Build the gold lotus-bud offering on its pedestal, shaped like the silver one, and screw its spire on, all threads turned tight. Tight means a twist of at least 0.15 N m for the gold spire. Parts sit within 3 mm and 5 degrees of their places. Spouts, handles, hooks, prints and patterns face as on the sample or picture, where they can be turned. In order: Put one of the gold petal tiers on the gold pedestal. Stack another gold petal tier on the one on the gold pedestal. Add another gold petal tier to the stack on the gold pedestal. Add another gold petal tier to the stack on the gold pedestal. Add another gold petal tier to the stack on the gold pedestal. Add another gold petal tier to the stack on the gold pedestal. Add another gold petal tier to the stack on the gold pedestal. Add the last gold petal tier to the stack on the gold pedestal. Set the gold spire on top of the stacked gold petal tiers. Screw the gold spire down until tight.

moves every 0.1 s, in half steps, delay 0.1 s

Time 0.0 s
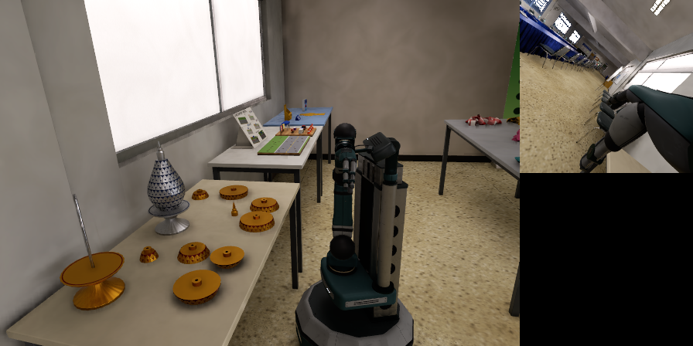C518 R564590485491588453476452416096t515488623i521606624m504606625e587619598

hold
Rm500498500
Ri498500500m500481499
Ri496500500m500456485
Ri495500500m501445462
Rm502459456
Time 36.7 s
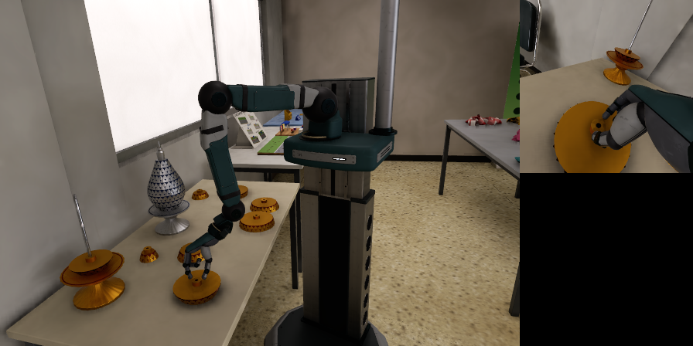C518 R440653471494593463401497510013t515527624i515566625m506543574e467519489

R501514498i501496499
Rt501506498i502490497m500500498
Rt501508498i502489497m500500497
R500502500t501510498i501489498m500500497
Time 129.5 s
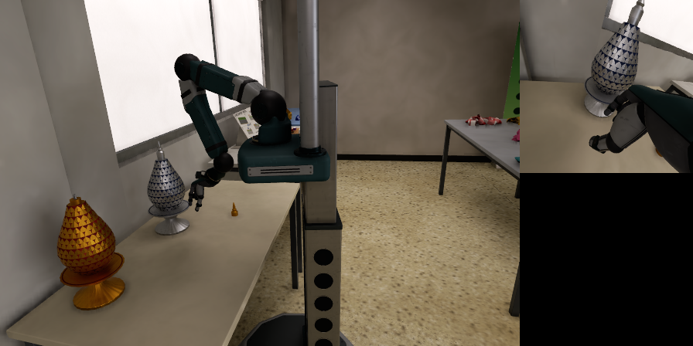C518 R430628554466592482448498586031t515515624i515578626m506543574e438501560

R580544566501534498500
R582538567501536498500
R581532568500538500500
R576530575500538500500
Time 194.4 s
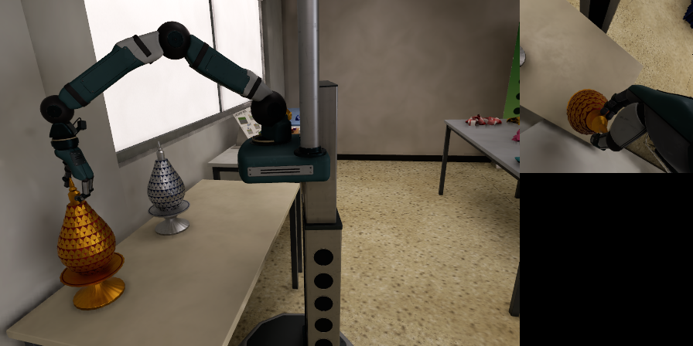C518 R359574473441579515577561480034t515522624i524570625m507572625e442475494

R501502507500444500500t500503499i500499499m500498499
R500500504500466500500t500513497i500495499m500495498
R499498502500482500500t501520496i499493499m499493498
Ri499493499m499492498
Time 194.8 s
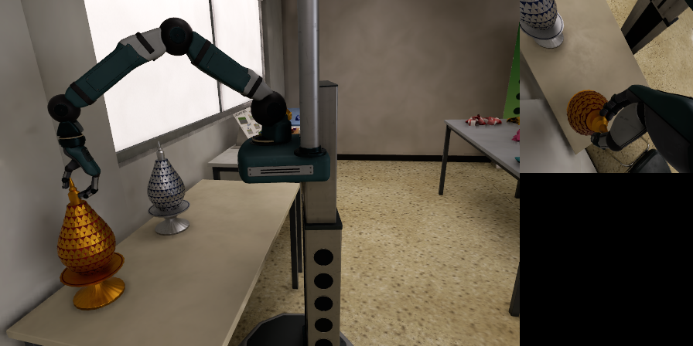C518 R359574474440580494580560509031t516524623i524569625m507571625e443474495

R500500500t500517496i499492498m500490497
Rt500515497i499491498m500489497
hold
R500502500498504504500
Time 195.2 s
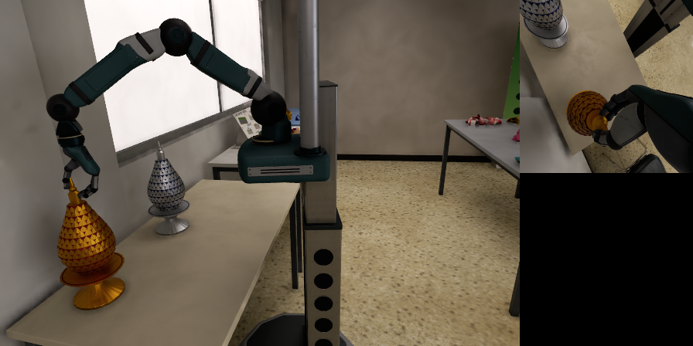C518 R359574474442581493580559510028t516526623i524569625m506571625e443475495

R501502498498520504500
R501502494498542504500
R500502491500566504500
R497502488500588504500
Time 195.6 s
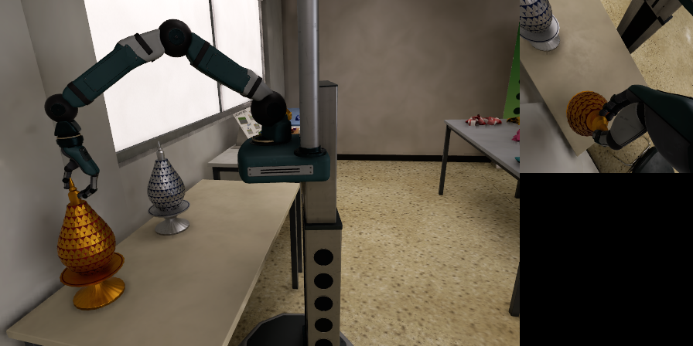C518 R359574473442581505581559494028t516526623i524568625m506571625e442476494

R493502486500606504500
R492502485500616504500
R488502488500622504500
R485502489500622504500
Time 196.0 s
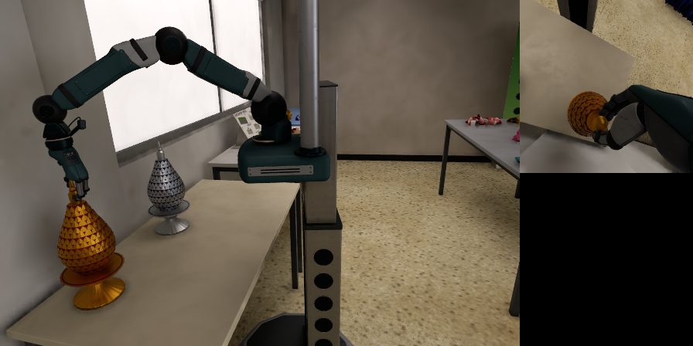C518 R359574472462580546555559441029t516526623i524568625m506571625e437483491

R484502492500622504500
R482502496501620503500
R482502501501620503500
R483502503501620503500
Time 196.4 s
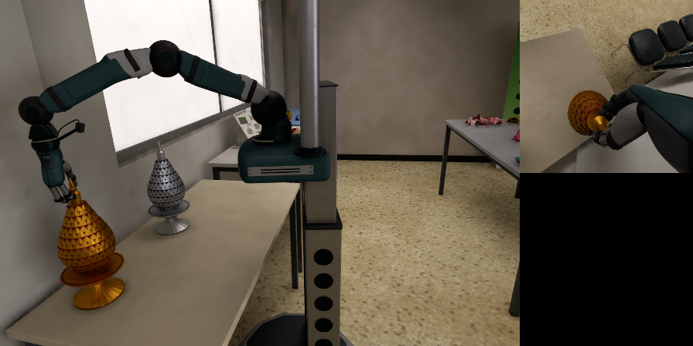C518 R358574472510580560489561421029t516525624i524568625m506571625e433491491

R484502506500618500500t499516496m500489496
R487502509501614498500
R489502510501608498500
R492502512501602498500
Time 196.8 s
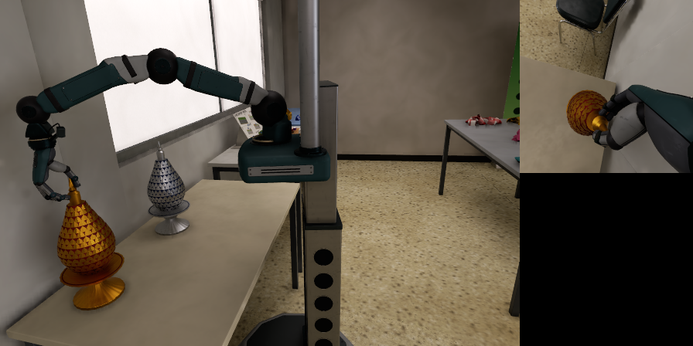C518 R357574473550580533433560456028t514526623i524568625m506571625e431493495

R494502513501600498500
R496502514499598497500
R500502515500596496500t504515497
R501502516500594496500
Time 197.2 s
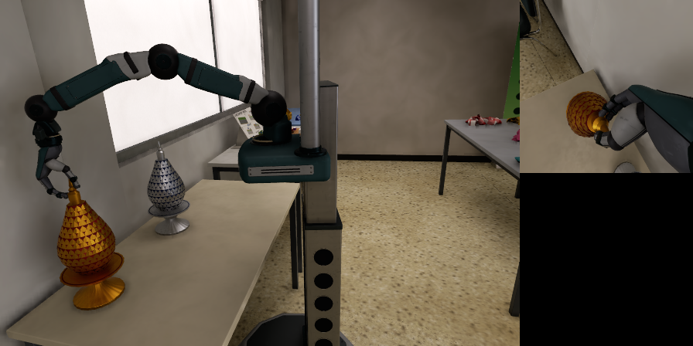C518 R356574473558581492419558510027t511526623i524566625m507571625e432488498

R504502515500592496500
R506502516500592496500
R507502514499592493500t506515496i499496498
R510502511499594493500
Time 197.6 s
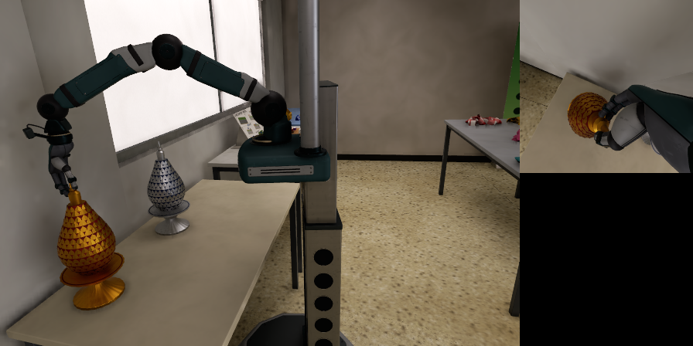C518 R356574474540581457442559556027t512526623i524565625m507571625e436481500

R513502510499592493500
R517502510499588493500
R520502505500584496500t499513497i499497500m499490498
R520502500499584497500t498510497i500498500m499492498
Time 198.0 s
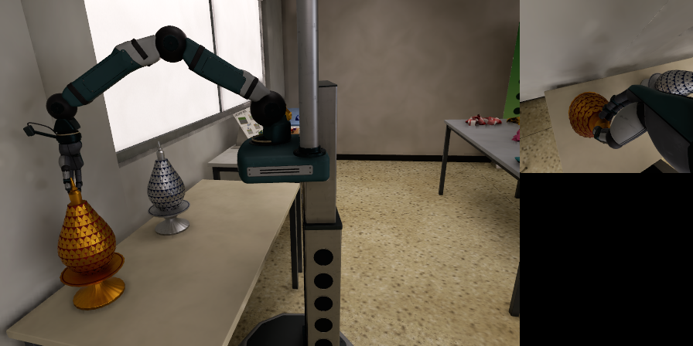C518 R356574475507580440489560579017t519533622i523561623m507569624e439477501

R519502498499580497500t497502500i500501501m499495499
R516502494499578497500t496495502i501505502m499498500
R515502492499574497500t496494502i501506502m500499500
R514502489501568498500
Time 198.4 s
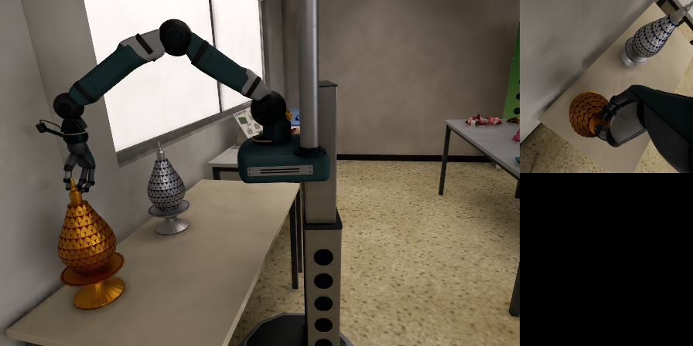C518 R358574476473579446534561572018t519533623i523563624m506568624e442474500

R512502488500562500500t496501500i500498500m500496500
R510502489500554500500
R506502492500544500500
R503502493500532500500
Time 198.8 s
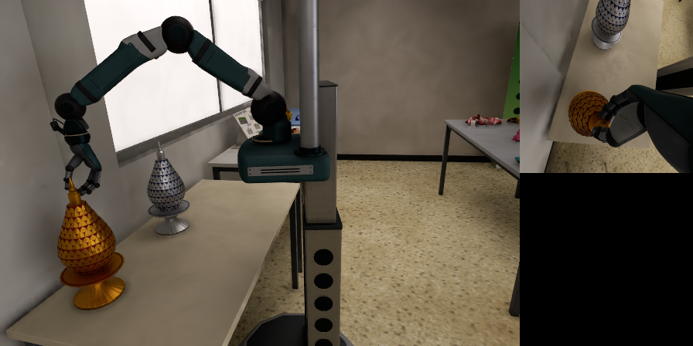C518 R359574475453579461561561551021t519530624i523563625m507569625e444473498

R502502492500520500500
R502502492500512500500t497502499i500501500
Rt497501500m499496499
Rt497500500i500502500
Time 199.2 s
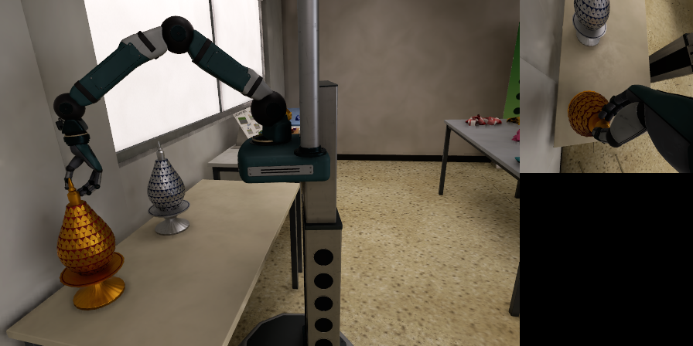C518 R359574475449580468568560542022t518529624i523563625m507569625e444473498

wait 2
Rt497500500i500501501m500497500
Rt497496500i500505501m500501500
Rt497491500i500510500m500506500
Rt497490500i500510500m499507500
